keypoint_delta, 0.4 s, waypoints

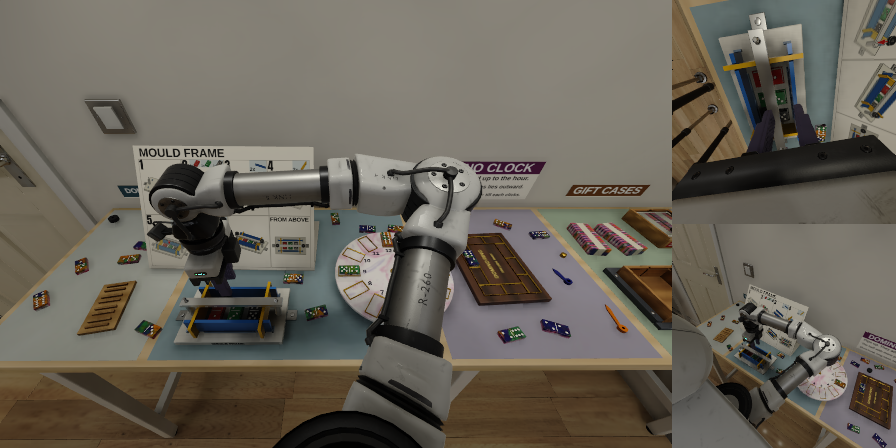R -218 440 323, 0 100 4, -9 -4 100, 28. Base. Head 6 41. Camera 1386, 0 66 75, 100 0 0

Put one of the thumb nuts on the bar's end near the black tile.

R641500562518500501491499505 B500500500
